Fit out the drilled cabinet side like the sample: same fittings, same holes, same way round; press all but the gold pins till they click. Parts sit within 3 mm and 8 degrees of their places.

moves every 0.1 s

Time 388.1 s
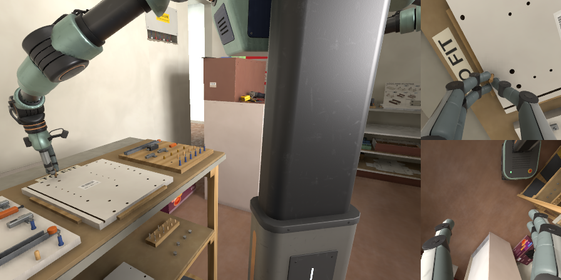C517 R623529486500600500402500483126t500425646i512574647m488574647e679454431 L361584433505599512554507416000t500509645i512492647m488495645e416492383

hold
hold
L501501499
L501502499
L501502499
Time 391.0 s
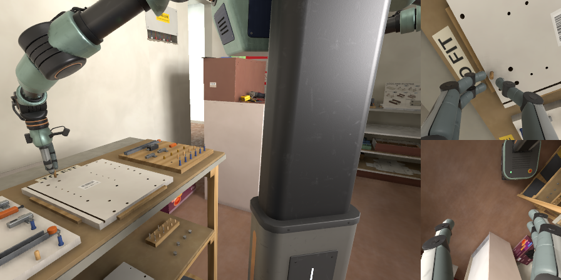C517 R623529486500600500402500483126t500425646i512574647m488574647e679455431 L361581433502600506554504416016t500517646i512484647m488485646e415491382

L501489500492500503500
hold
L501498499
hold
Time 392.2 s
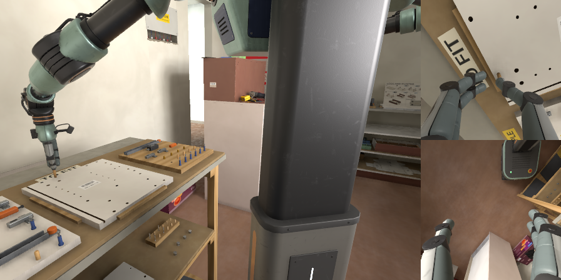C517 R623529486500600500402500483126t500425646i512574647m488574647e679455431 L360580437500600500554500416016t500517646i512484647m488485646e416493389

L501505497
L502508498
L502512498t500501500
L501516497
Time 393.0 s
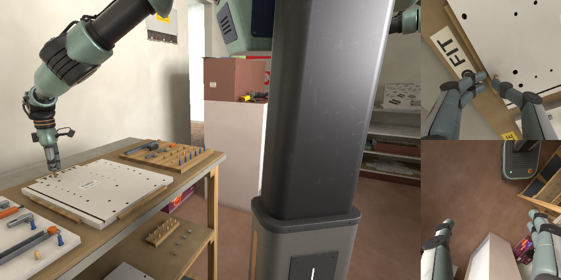C517 R625529486500600500402500483126t500425646i512574647m488574647e679455431 L361583436499600500554500416007t500509640i512484647m488485646e418495391

L500513496t500514507
Lt500516508
Lt500518508
Lt500519509
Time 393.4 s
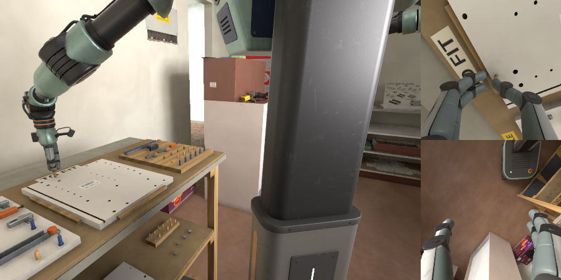C517 R625529486500600500402500483126t500425646i512574647m488574647e679455431 L361583436499600500554501416008t500510642i512484647m488485646e418495390

L501515496t500521508
L501515496t500519507
L501517495
L502518495t500519506
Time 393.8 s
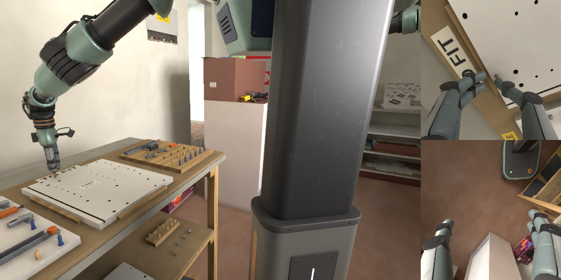C517 R625529486500600500402500483126t500425646i512574647m488574647e679455431 L360583436499600500554501416013t500514644i512484647m488485646e418495391

Lt500519506
Lt500520506
Lt500521506
hold
L501516495t500523506i500499500m500498501
L502507495t500523505m500498500
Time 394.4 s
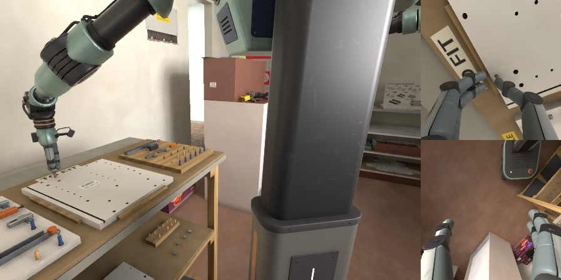C517 R625529486500600500402500483126t500425646i512574647m488574647e678455431 L360583436499600500554500416015t500515645i512484647m488484647e418495391

L504497495t500523505
L511489501501499500500t500509502i500499500m500499500
L522481508501498501500t500489497
L540486514501496501500t500484496
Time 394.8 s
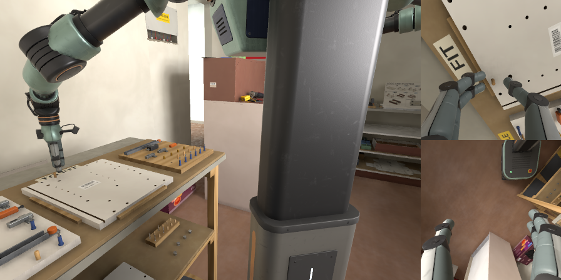C517 R623529486500600500402500483126t500425646i512574647m488574647e678455431 L367579437500600500555500417028t500528648i512483647m488483647e416492382

L550493519502493500500
L554497522502491500500
L554499523502491500500
L552499522502492500500t500499500
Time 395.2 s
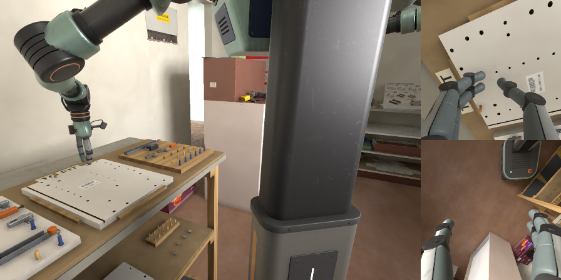C517 R624529486500600500402500483126t500425646i512574647m488574647e679455431 L389578447498600502565503424020t500520646i512483647m488482647e417492376

L552499521503492499500t500499500
L554498522503491499500
L554498521502491500500
L554498522502491500500
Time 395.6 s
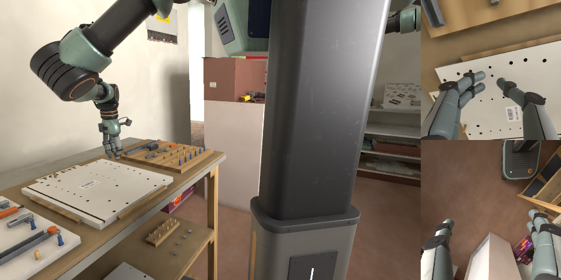C517 R624529486500600500402500483126t500425646i512574647m488574647e679455431 L411578456498600506574505433019t500519646i512483647m488482647e424501375

L553498522502491500500
L553498522502491500500
L553498522502492500500
L553499522502492500500
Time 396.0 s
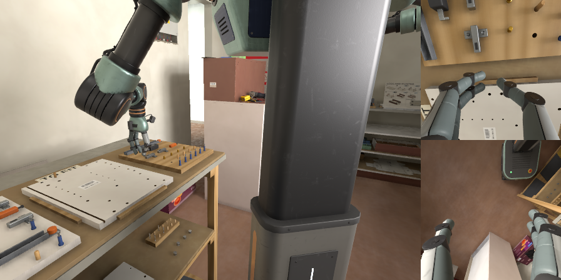C517 R624529486500600500402500483126t500425646i512574647m488574647e679455431 L433577465497600508581507442019t500519646i512483647m488482647e440516380

L553499521502492500500
L554498522502491500500
L552498521502492500500
L544499518501494500500
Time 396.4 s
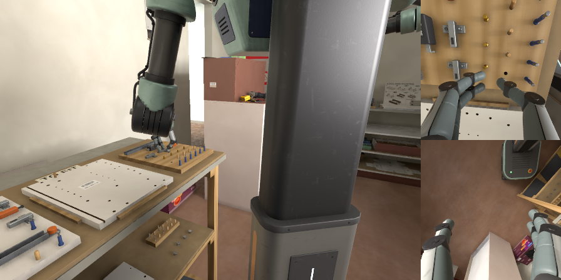C517 R624529486500600500402500483126t500425646i512574647m488574647e679455431 L455577474496599510588509453019t500519646i512483647m488482647e465527389

L536500514
L525501509
L515503505500500500500
L505502502
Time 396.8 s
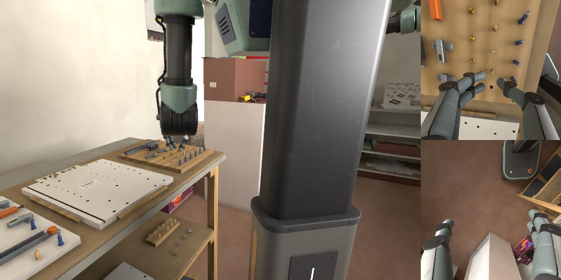C517 R624529486500600500402500483126t500425646i512574647m488574647e679455431 L465578478495599510588509454019t500519646i512483647m488482647e480529394

hold
hold
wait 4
L499501498
hold
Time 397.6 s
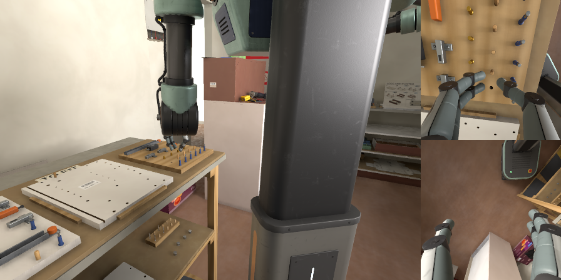C517 R624529486500600500402500483126t500425646i512574647m488574647e679455431 L464578478495599510588509454019t500519646i512483647m488482647e480529394

hold
L499499499
hold
L499504499
L499513500
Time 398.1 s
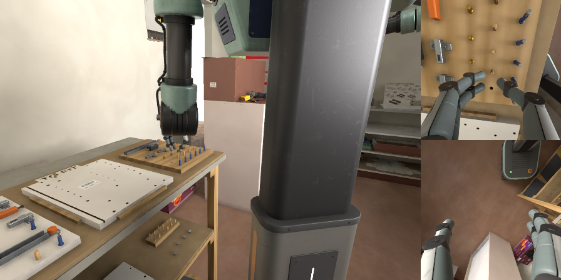C517 R624529486500600500402500483126t500425646i512574647m488574647e679455431 L464579478495599510588509454019t500519646i512483647m488482647e480529394

L499519499
L499518499
L499514499
L500508499
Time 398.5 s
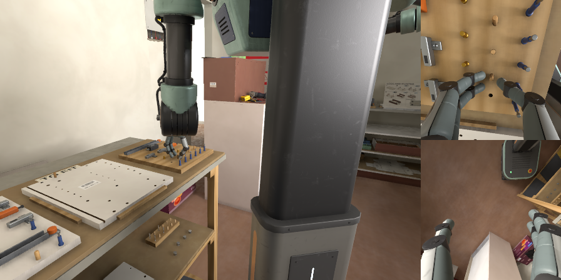C517 R624529486500600500402500483126t500425646i512574647m488574647e679455431 L464586478495599510588509454019t500519646i512483647m488482647e480529394

L500503499
hold
hold
hold
Lt500495500i500506500m500505500
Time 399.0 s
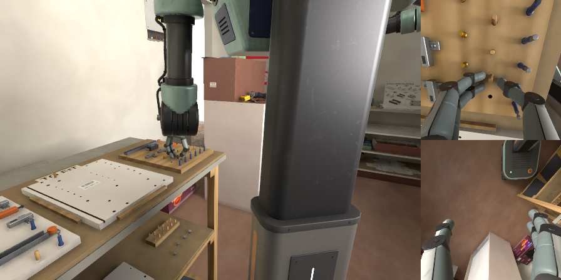C517 R624529486500600500402500483126t500425646i512574647m488574647e679455431 L464587478495599510588509454019t500519646i512483647m488482647e480529394

hold
Lt500495500i500506500m500505500
L499499499t500495500i500506500m500505500
Lt500495500i500506500m500505500
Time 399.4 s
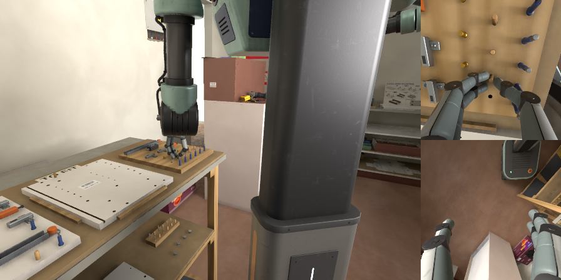C517 R624529486500600500402500483126t500425646i512574647m488574647e679455431 L464587478495599510588509454006t500512646i512490647m488489647e480529394

Lt500495500i500506500m500505500
Lt500497500i500503499m500506500
Lm500501499
Lt500495497i500506497m500503498
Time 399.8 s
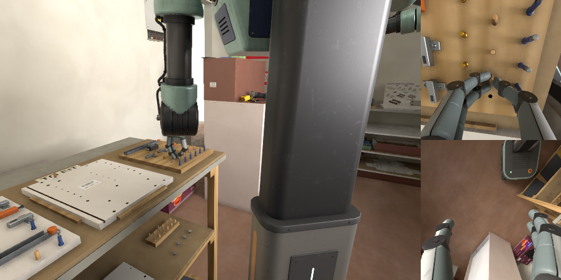C517 R624529486500600500402500483126t500425646i512574647m488574647e679455431 L464587478495599510588509454001t500510646i512491647m488493646e480529394

Lt500491495i500509496m500504497
Lt500489494i500511495m500506497
Lt500491496
hold
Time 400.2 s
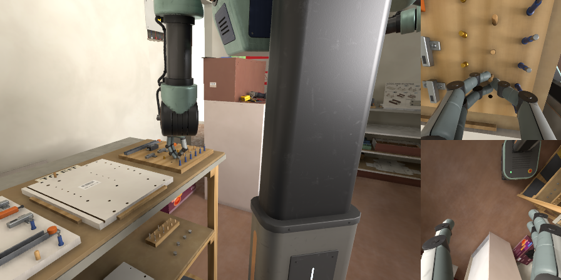C517 R624529486500600500402500483126t500425646i512574647m488574647e679455431 L464587478495599510588509454000t500508644i512492647m488497644e480529394

hold
L499496499t500494497i500509496m500501500
L499492499t500495498i500508497m500499500
L499487499t500496498i500507497
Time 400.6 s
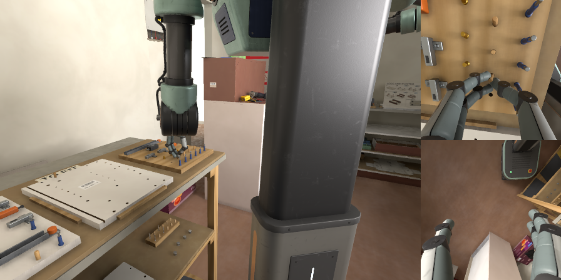C517 R624529486500600500402500483126t500425646i512574647m488574647e679455431 L464585478495599510588509454000t500508645i512492647m488497644e480529394

L497484498t500497499m500499501
L486484496m500499501
L472487493t500497499i500506498m500499501
L457493489
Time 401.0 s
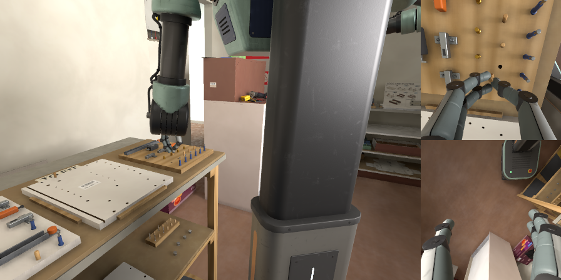C517 R624529486500600500402500483126t500425646i512574647m488574647e679455431 L457579477495599510588509454000t500509645i512492647m488496645e474529393

L446497487m500499500
L441499485t500497499
L441499486
L443500486
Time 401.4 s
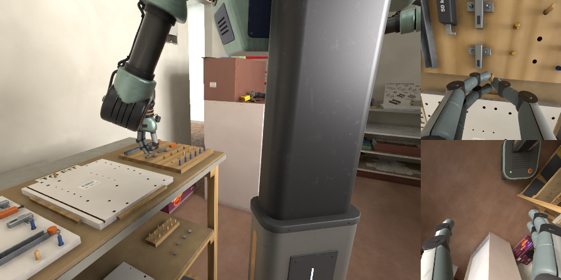C517 R623529486500600500402500483126t500425646i512574647m488574647e679455431 L433579472496599510588509454000t500509645i512492647m488495645e449522387

L443500486
L443499486500500500500
L442499486
L444499486
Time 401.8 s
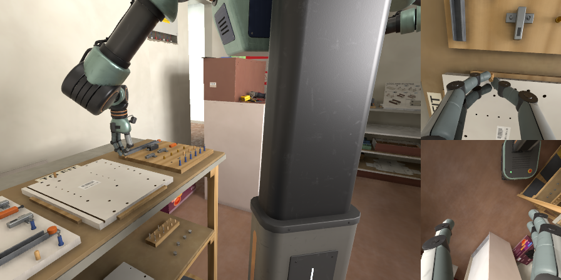C517 R624529486500600500402500483126t500425646i512574647m488574647e679455431 L409579466496599510588508454000t500509645i512492647m488495645e432510384

L443499486500500500500
L443499486
L445499486
L452500488500500500500
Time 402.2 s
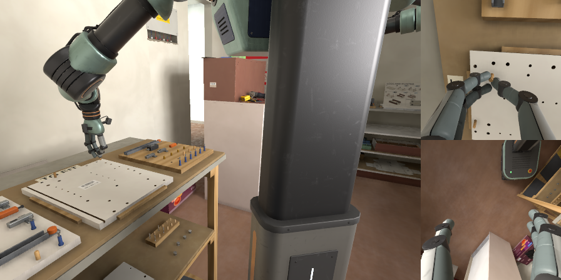C517 R623529486500600500402500483126t500425646i512574647m488574647e679455431 L386579461496599510588508454000t500509645i512492647m488495645e423502386

L459501490
L472502493
L485503495
L494502497
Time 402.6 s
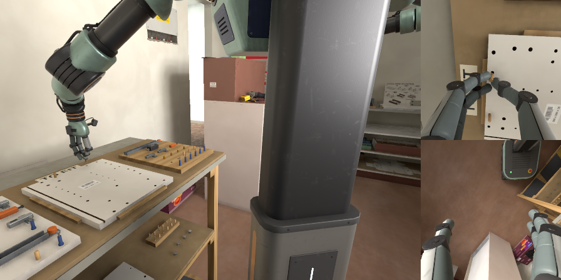C517 R623529486500600500402500483126t500425646i512574647m488574647e679455431 L375580459497599510588507454000t500509645i512492647m488495645e421500390

L499501498
hold
hold
Lt500497499
hold
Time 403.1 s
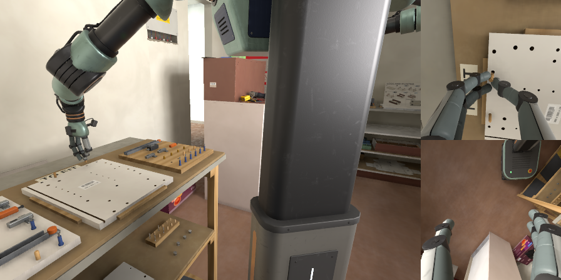C517 R624529486500600500402500483126t500425646i512574647m488574647e679455431 L375581459496599510588508454000t500509645i512492647m488495645e421500391

hold
L502498500
hold
hold
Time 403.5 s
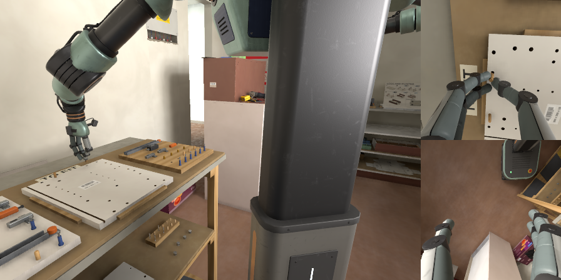C517 R624529486500600500402500483126t500425646i512574647m488574647e679455431 L375580459496599509588508454000t500509645i512492647m488495645e421500391

hold
L500503498
L499506498501500499500
L500507498
L500505499
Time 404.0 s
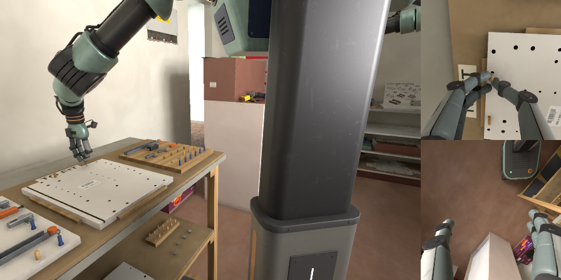C517 R624529486500600500402500483126t500425646i512574647m488574647e679455431 L375583458497599510589507454000t500509645i512492647m488495645e422501391

L500503499
hold
hold
hold
L501501499
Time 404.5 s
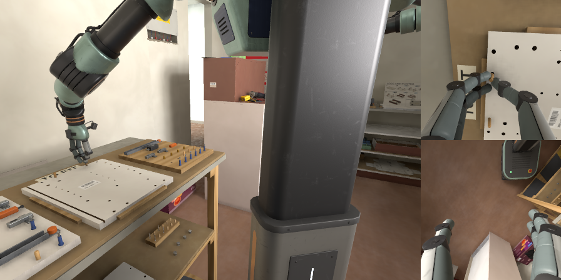C517 R624529486500600500402500483126t500425646i512574647m488574647e679455431 L375584459497599510588507454000t500509645i512492647m488495645e422501392

L501502499
L501502499
hold
hold
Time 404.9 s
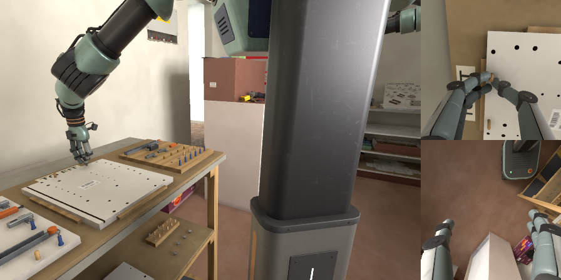C517 R624529486500600500402500483126t500425646i512574647m488574647e679455431 L375584459497599510588507454000t500509645i512492647m488495645e423502392

L500499499
hold
hold
L500500499
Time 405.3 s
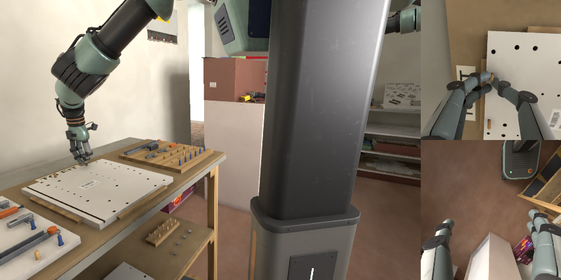C517 R624529486500600500402500483126t500425646i512574647m488574647e679455431 L375584459497599510588507454000t500509645i512492647m488495645e423502392

hold
hold
hold
hold
L501500499
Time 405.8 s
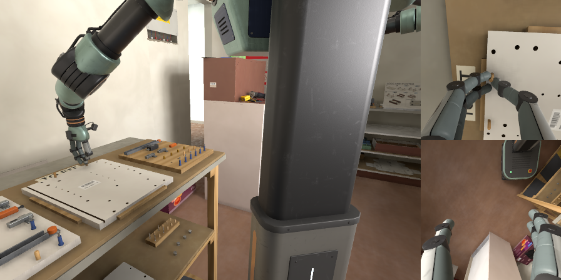C517 R624529486500600500402500483126t500425646i512574647m488574647e679455431 L375585459497599510588507454000t500509645i512492647m488495645e423502392

hold
hold
hold
Lt500499499i500503498
Lt500499500i500501500
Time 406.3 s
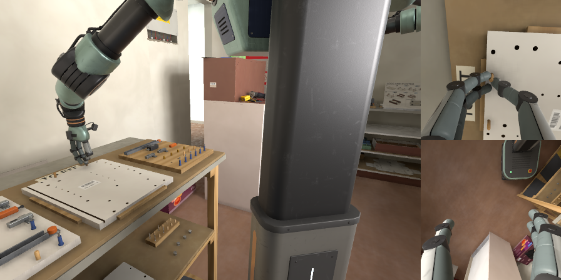C517 R624529486500600500402500483126t500425646i512574647m488574647e679455431 L375585459497599510588507454000t500509645i512492647m488495645e423502392

Lt500502500i500498500m500498500
Lt500503500i500497500m500497500
Lt500504500i500496500m500495500
Lt500507500i500493500m500493501
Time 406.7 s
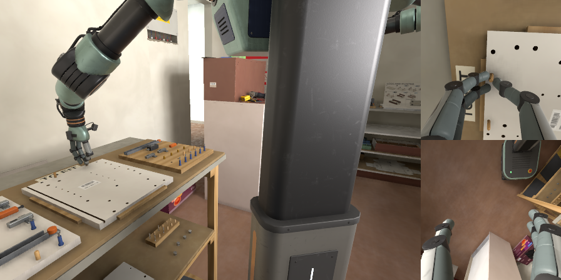C517 R624529486500600500402500483126t500425646i512574647m488574647e679455431 L375585458497599510588507454003t500511645i512489647m488493645e423502392

L500499499t500505500m500493501
Li500496499m500494501
Li500499499
hold
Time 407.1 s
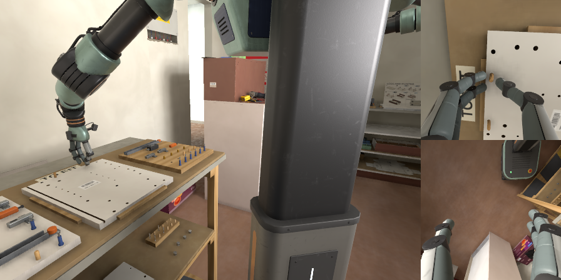C517 R624529486500600500402500483126t500425646i512574647m488574647e679455431 L375585458497599510588507454015t500517645i512484647m488485646e423502392

L500498499
L500497499
L500494499499500500500
L501489499497500499500
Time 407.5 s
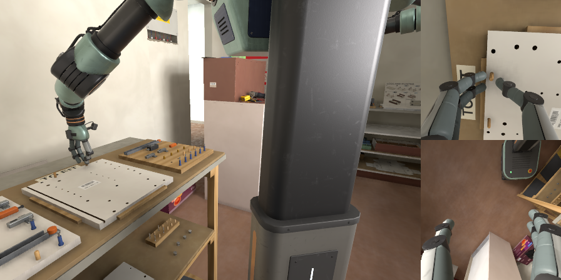C517 R623529486500600500402500483126t500425646i512574647m488574647e679455431 L375584458497600509589507454016t500517645i512484646m488485646e423501392

L500486500495500498500
L500486501493500498500
L501490501493500498500
hold
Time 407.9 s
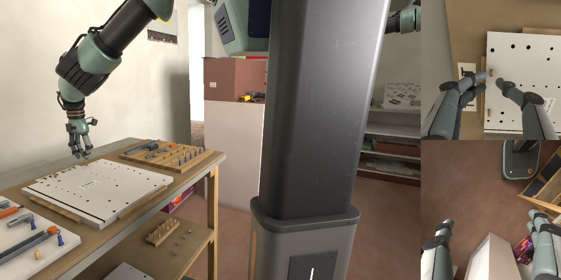C517 R624529486500600500402500483126t500425646i512574647m488574647e679455431 L375579459500600500589500454016t500517645i512484646m488485646e422501397

hold
L500499498
hold
hold
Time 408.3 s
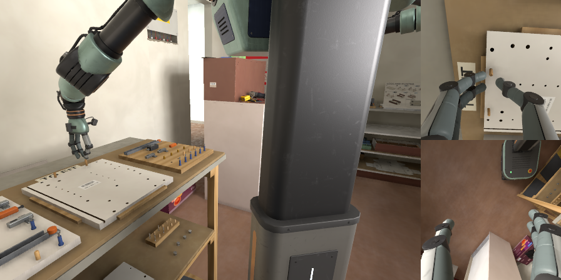C517 R623529486500600500402500483126t500425646i512574647m488574647e679455431 L375579458500600500589500454016t500517645i512484646m488485646e422501397

L496499504
L493499508
L493500510
L495501507
